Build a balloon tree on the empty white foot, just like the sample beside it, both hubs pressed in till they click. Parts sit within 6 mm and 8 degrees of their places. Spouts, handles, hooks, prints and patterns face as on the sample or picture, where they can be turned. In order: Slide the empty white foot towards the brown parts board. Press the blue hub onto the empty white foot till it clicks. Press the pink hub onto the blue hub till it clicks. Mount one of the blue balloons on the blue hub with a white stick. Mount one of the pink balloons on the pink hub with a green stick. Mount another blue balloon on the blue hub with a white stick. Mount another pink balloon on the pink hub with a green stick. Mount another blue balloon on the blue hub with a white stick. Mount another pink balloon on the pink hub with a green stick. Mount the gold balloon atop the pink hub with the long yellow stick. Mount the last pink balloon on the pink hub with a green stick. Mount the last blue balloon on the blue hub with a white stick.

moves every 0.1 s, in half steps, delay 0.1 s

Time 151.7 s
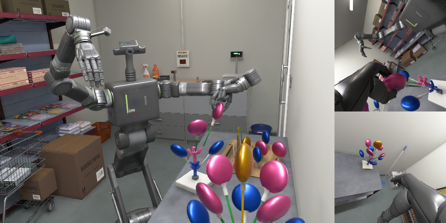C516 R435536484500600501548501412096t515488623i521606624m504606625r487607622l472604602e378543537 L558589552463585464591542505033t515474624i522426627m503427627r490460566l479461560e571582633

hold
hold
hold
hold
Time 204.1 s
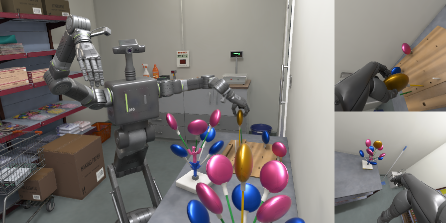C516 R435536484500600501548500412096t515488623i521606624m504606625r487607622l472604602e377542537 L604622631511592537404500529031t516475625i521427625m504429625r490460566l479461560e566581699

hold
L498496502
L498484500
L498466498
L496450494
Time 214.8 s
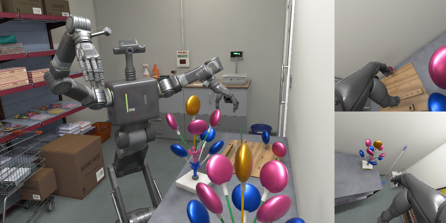C516 R435536484500600501548500412096t515488623i521606624m504606625r487607622l472604602e377542537 L578602584506600507403505523066t515494624i524412626m506412625r490460567l479461560e571552663

L598560537486470501500e514554547
L596558533486472501500e512556541
L598560533486472501500e510558536
L600560533486472499500e506546532
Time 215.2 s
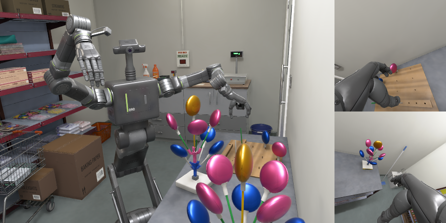C516 R435536484500600501548500412096t515488623i521606624m504606625r487607622l472604602e377542537 L594612590504600500400504505066t515494624i524412626m506412625r490460567l479461560e573560670

L598558529484472499500e503536522
L597558527484470499500e504536510
L597562525486470499500
L599560523486470497500
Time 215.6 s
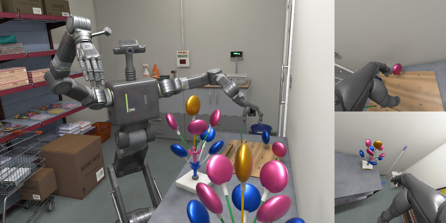C516 R435536484500600500548500412096t515488623i521606624m504606625r487607622l472604602e377542537 L617626596505599490402504483066t515494624i524412626m506412625r490460567l479461560e574571674

L599562521484468495500
L597560519482466495500
L593560516480464495500
L589558512480462495500
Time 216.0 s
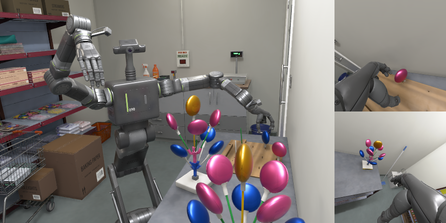C516 R435536484500600501548500412096t515488623i521606624m504606625r487607622l472604602e377542537 L636639600511598481408503461066t515494624i524412626m506412625r490460567l479461560e575574669

L576554508480464495500e503514446
L562548505482466495500
L540536500488476495500
L520526499494486496500
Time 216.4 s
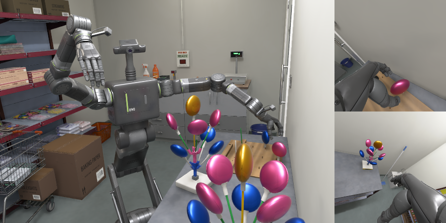C516 R435536484500600501548501412096t515488623i521606624m504606625r487607622l472604602e377542537 L649648601518595474418500443066t515494624i524412626m506412625r490460567l479461560e576577662

L506512498
L500504500
L498498498
hold
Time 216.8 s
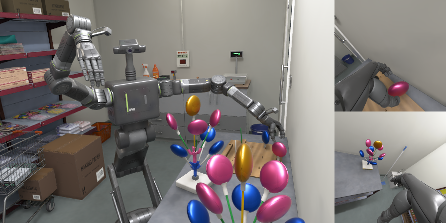C516 R435536484500600501548500412096t515488623i521606624m504606625r487607622l472604602e377542537 L651651601520594473420500440066t515494624i524412626m506412625r490460567l479461560e576579658

hold
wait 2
L496496500
L494494498
hold
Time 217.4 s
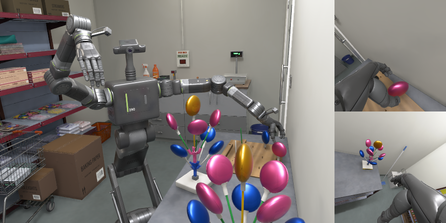C516 R435536484500600501548501412096t515488623i521606624m504606625r487607622l472604602e377542537 L651651600520594473420500440066t515494624i524412626m506412625r490460567l479461560e576579658

hold
hold
L500508500t500496500i500503500m500504500
L500518500t500495500i500509500m500505500
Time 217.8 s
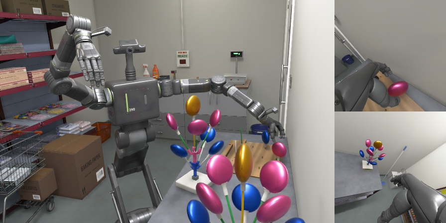C516 R435536484500600501548501412096t515488623i521606624m504606625r487607622l472604602e377542537 L651651600520594473420500440064t515493624i524413626m506413625r490460567l479461560e576579658

L502534498i500504500m500505500
L502542496t499496500i500504500m500505500
L504544494t499496500i500502500m500504500
L502538496t500497500m500501500r500500499
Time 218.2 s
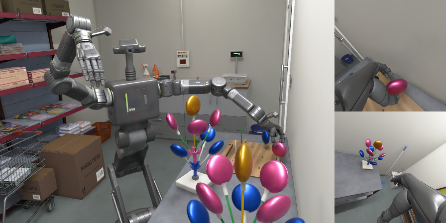C516 R435536484500600501548501412096t515488623i521606624m504606625r487607622l472604602e377542537 L652659599520594473420500440052t515487625i523420626m506420625r490460567l479461560e576583654

L500526498t501489499i500507499m500505499r500500498l500500498
L498514498t500498500i500502500m500502500r500500499l499500500
L498504500t500502500i500499500m500500501l500500501
Lm500498500r500500501
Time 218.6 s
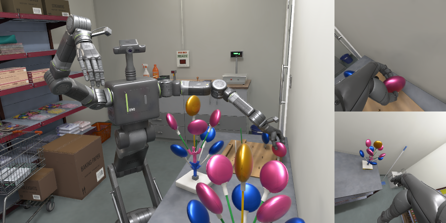C516 R435536484500600501548501412096t515488623i521606624m504606625r487607622l472604602e377542537 L652663599520594473420500440045t515483624i524423626m506422625r490460565l478461559e575585651

Lt500502500m500499500
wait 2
Lt501488500i498507500m498507500
hold
Lt501490500i498507500m498507500
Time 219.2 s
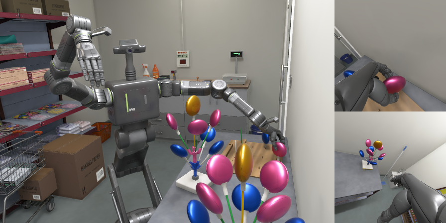C516 R435536484500600501548501412096t515488623i521606624m504606625r487607622l472604602e377542537 L652663599520594473420500440039t516479625i522425626m505425625r490460566l479461560e575585651

Lt501494500i499507500m499506500
Lt501491499i499507499m499507499
Lt501488498i499509499m500508499
Lt501486497i499510498m501508498
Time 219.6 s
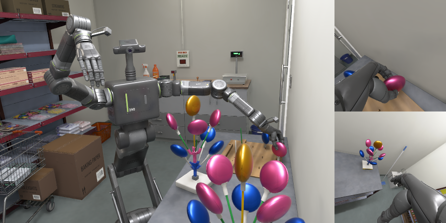C516 R435536484500600501548501412096t515488623i521606624m504606625r487607622l472604602e377542537 L652663599520594473420500440032t516477625i521429626m503430626r490460566l479461560e575585651

Lt500485498i500510498m501508498
Lt500484497m501508497
Lt499484497m501507497
hold
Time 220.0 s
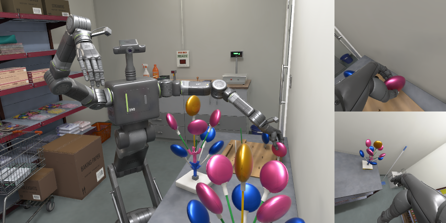C516 R435536484500600501548501412096t515488623i521606624m504606625r487607622l472604602e377542537 L652663599520594473420500440029t517476626i521431626m504432626r490460566l479461560e575585651

hold
L498482502
L498468502500502502500
L496458506502514508500
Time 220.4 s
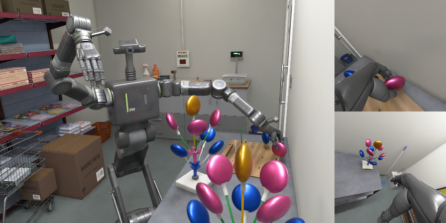C516 R435536484500600501548501412096t515488623i521606624m504606625r487607622l472604602e377542537 L652662599520594473420500440028t516475626i521432626m505432625r490460566l479461560e575584653

L494462510507528516500e501476530
L491462518511542521500e504476534
L487464525511548525500
L482462533511552525500
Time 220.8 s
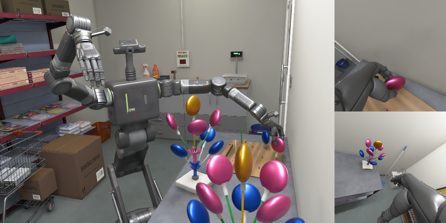C516 R435536484500600501548501412096t515488623i521606624m504606625r487607622l472604602e377542537 L651655601504597476410493457028t516475626i521432626m505432625r490460566l479461560e576580660

L478460537509554526500
L472458543507556524500
L468458550505556522500
L463458556503558518500
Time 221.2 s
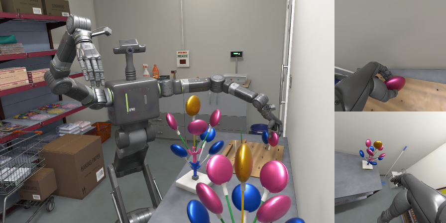C516 R435536484500600501548501412096t515488623i521606624m504606625r487607622l472604602e377542537 L645648609480597484403478490028t516475626i521432626m505432625r490460566l479461560e575578671

L461456558503558516500
L459456560501560516500
L457456562499560514500
L455458562495560512500
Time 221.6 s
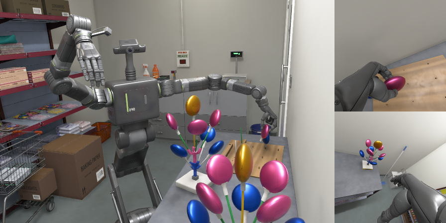C516 R435536484500600501548501412096t515488623i521606624m504606625r487607622l472604602e377542537 L639641619467594494408469522028t516475626i521432626m505432625r490460566l479461560e573578680

L455460564493560512500
L455462564490558510500
L455464564490558508500
L455466562486558507500
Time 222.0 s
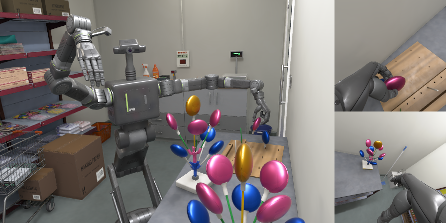C516 R435536484500600501548501412096t515488623i521606624m504606625r487607622l472604602e377542537 L629633633459591505429465561028t516475626i521432626m505432625r490460566l479461560e569580693

L457470560484558507500
L459474556482558505500
L461476554480558503500
L464480550478556501500e485512523
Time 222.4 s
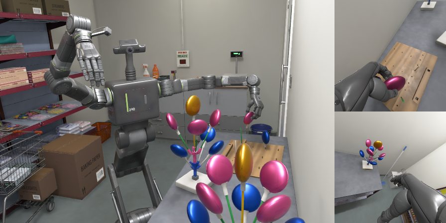C516 R435536484500600501548500412096t515488623i521606624m504606625r487607622l472604602e377542537 L621627645460591511459471587028t516475626i521432626m505432625r490460566l479461560e565582700

L468484546476554499500e491512514
L472490539474552499500e492510508
L475494531474550499500e494504504
L479500525476542499500e500504500
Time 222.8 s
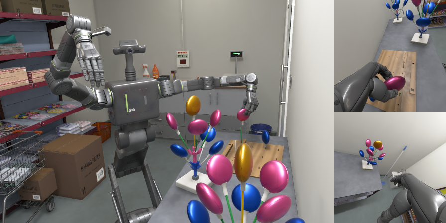C516 R435536484500600500548500412096t515488623i521606624m504606625r487607622l472604602e377542537 L616625653464593510493487599028t516475626i521432626m505432625r490460566l479461560e564584703

L485504519478534499500
L490512510486522499500
L494518504
L496514500498504500500
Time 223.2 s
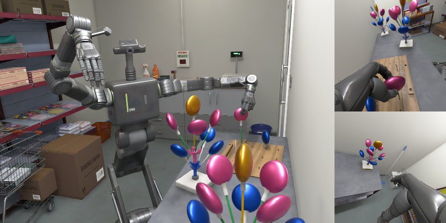C516 R435536484500600500548500412096t515488623i521606624m504606625r487607622l472604602e377542537 L613627657467594505513500599028t516475626i521432626m505432625r490460566l479461560e564584703

L498504500
L498498500500500500500
hold
hold
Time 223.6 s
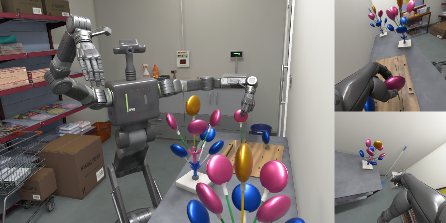C516 R435536484500600500548500412096t515488623i521606624m504606625r487607622l472604602e377542537 L613628657467594504514500599028t516475626i521432626m505432625r490460566l479461560e564584702

L498500498
L496502498
L496504498
L498504498
L500506498
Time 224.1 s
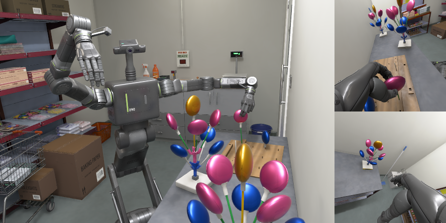C516 R435536484500600500548500412096t515488623i521606624m504606625r487607622l472604602e377542537 L613629657467594505514500599028t516475626i521432626m505432625r490460566l479461560e564584703

L498508500
L496508502
L494504506502500498500
L496504504
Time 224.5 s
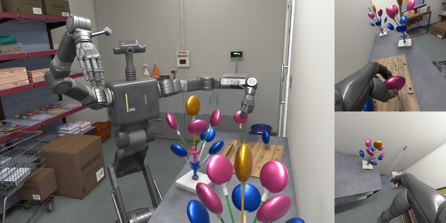C516 R435536484500600500548500412096t515488623i521606624m504606625r487607622l472604602e377542537 L613631657467594505514500599028t516475626i521432626m505432625r490460566l479461560e563584703

L498508502
L496514500502500496500
L494520500502500494500
L496520500
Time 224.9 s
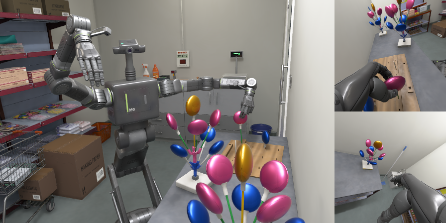C516 R435536484500600500548500412096t515488623i521606624m504606625r487607622l472604602e377542537 L612632657469595505514499599029t516476626i521432626m505432625r490460566l479461560e563585704

L498518502500500498500
L500512502t498495498i500500499m499499501
Lt497491497
Lt497490496i499502500m498500501
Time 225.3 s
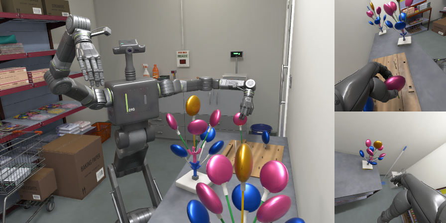C516 R434536484500600500548500412096t515488623i521606624m504606625r487607622l472604602e377542537 L612635657470595505514499599033t516478625i521429625m504430626r490460566l479461560e562585705

Lt498487495i499506499m499503499
L498502500t500484495m500507498
Lt501481496i499509499m502509497
hold
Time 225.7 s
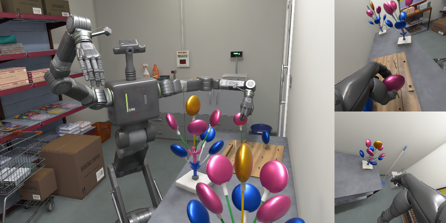C516 R435536484500600500548500412096t515488623i521606624m504606625r487607622l472604602e377542537 L612635657470595505514499599033t514475623i521427626m503428626r490460566l479461560e562585705

hold
hold
L498486500
L496470500
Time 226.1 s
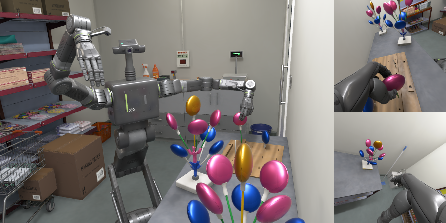C516 R435536484500600500548500412096t515488623i521606624m504606625r487607622l472604602e377542537 L612635657470595505514499599033t515475624i520427626m504427626r490460566l479461560e562585705

L490450494
L479442487
L456444468502502500500
L432452451
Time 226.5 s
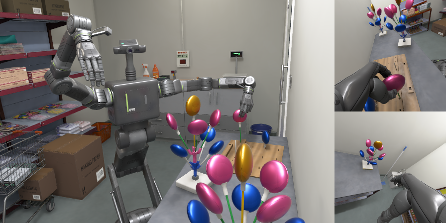C516 R435536484500600500548500412096t515488623i521606624m504606625r487607622l472604602e377542537 L610626656470595505514499599033t514475624i520427626m504428626r490460566l479461560e561586707

L413454440e475520529
L405454441498500502500e477520527
L405450443494500502500e479518523
L403448445492498504500e483514519
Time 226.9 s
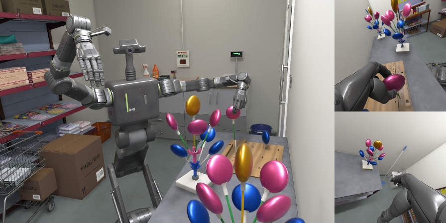C516 R435536484500600501548500412096t515488623i521606624m504606625r487607622l472604602e377542537 L596619647471595506515498599033t514475624i520427626m504428626r490460566l479461560e557588712

L405446445490498504500e485516515
L403446443490498504500
L405446441490498502500
L405448439492498502500
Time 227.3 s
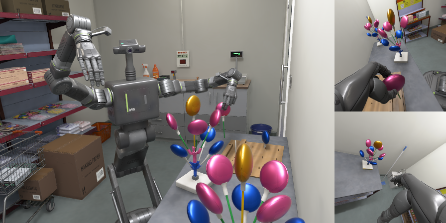C516 R435536484500600500548500412096t515488623i521606624m504606625r487607622l472604602e377542537 L575607634469595500514505599033t514475624i520427626m504428626r490460566l479461560e554591715

L407450436490498502500
L409450434490498504500
L411452430488496503500
L412456426488496503500e525486471
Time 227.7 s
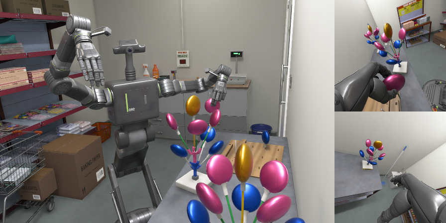C516 R435536484500600500548500412096t515488623i521606624m504606625r487607622l472604602e377542537 L558598622467594494512510599033t514475624i520427626m504428626r490460566l479461560e556589712

L414460422488496503500e530484464
L418464418488496503500
L422468414486494503500
L426472409482492503500
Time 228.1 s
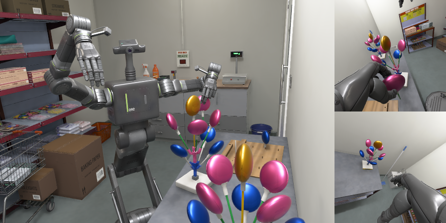C516 R435536484500600500548500412096t515488623i521606624m504606625r487607622l472604602e377542537 L543591608467593487510517598033t514475624i520427626m504428626r490460566l479461560e561586707

L430476409480492503500
L436484411478490503500
L448494426474490501500
L461504444474488501500
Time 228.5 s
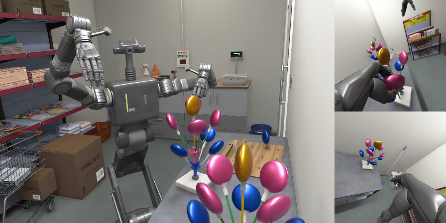C516 R435536484500600500548500412096t515488623i521606624m504606625r487607622l472604602e377542537 L528587588466590473504530595033t514475624i520427626m504428626r490460566l479461560e569578693

L480512467480492501500
L491516482488494503500
L500512494
hold
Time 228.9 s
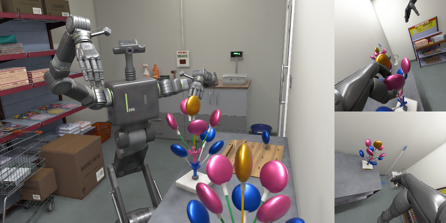C516 R435536484500600501548500412096t515488623i521606624m504606625r487607622l472604602e377542537 L524589581467586461499541591033t514475624i520427626m504428626r490460566l479461560e569578692

L500500500498500500500
hold
hold
hold
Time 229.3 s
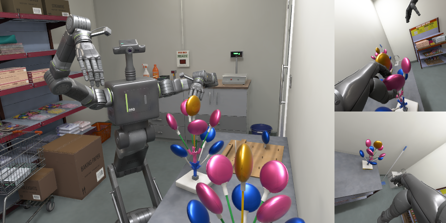C516 R435536484500600501548500412096t515488623i521606624m504606625r487607622l472604602e377542537 L524589581467585460499542591033t514475624i520427626m504428626r490460566l479461560e569578693

hold
hold
L502500502
hold
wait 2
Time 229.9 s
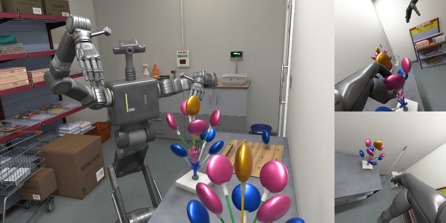C516 R435536484500600501548500412096t515488623i521606624m504606625r487607622l472604602e377542537 L525590581467585460499542591033t514475624i520427626m504428626r490460566l479461560e569578693

hold
hold
hold
hold
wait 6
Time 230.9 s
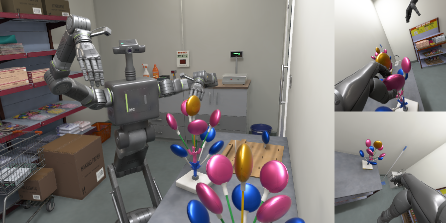C516 R435536484500600501548500412096t515488623i521606624m504606625r487607622l472604602e377542537 L525590581467585460499542591033t514475624i520427626m504428626r490460566l479461560e569578693

hold
hold
hold
hold
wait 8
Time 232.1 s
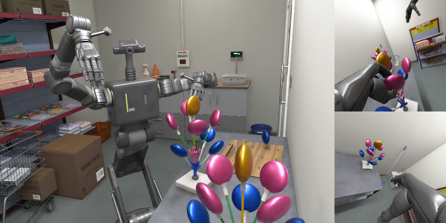C516 R435536484500600501548500412096t515488623i521606624m504606625r487607622l472604602e377542537 L525590581467585460499542591033t514475624i520427626m504428626r490460566l479461560e569578693

hold
L498500494
L497502488
L497504484
L497504486
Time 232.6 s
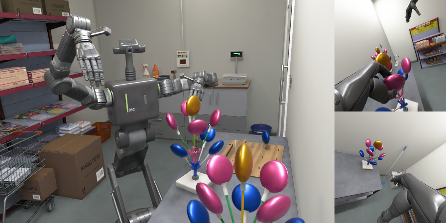C516 R435536484500600501548500412096t515488623i521606624m504606625r487607622l472604602e377542537 L524590580467585460499542591033t514475624i520427626m504428626r490460566l479461560e569578692

hold
hold
L500498502500500498500
hold
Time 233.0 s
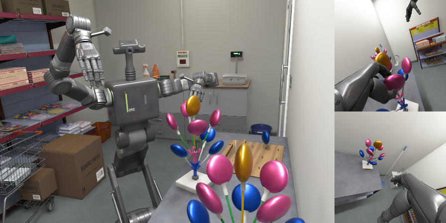C516 R435536484500600501548500412096t515488623i521606624m504606625r487607622l472604602e377542537 L524591578467586460499542591033t514475624i520427626m504428626r490460566l479461560e570577690

hold
hold
hold
hold
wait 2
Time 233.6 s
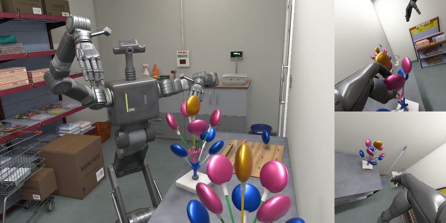C516 R435536484500600501548500412096t515488623i521606624m504606625r487607622l472604602e377542537 L524591578468586460499542591033t514475624i520427626m504428626r490460566l479461560e570577690

L498500498
L496500498
L496500498
L498500500
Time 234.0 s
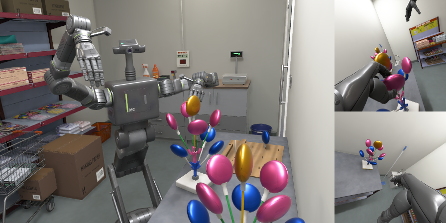C516 R435536484500600501548500412096t515488623i521606624m504606625r487607622l472604602e377542537 L524591578468586460499542591033t514475624i520427626m504428626r490460566l479461560e570577690

L500502498
L500506498
L500508500498500502500
L502510506496500502500
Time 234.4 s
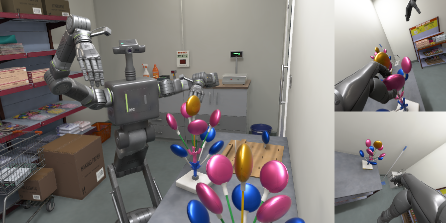C516 R435536484500600501548500412096t515488623i521606624m504606625r487607622l472604602e377542537 L524592578468586460499542591033t514475624i520427626m504428626r490460566l479461560e570577689

L504510508494500502500
L504510508492500502500
L504510508
L504510506496500500500
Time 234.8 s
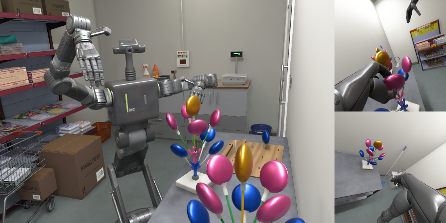C516 R435536484500600500548500412096t515488623i521606624m504606625r487607622l472604602e377542537 L525594579466583456498546589033t514475624i520427626m504428626r490460566l479461560e568579694

L502510502
L500512496498500500500
L500514492
L500514492
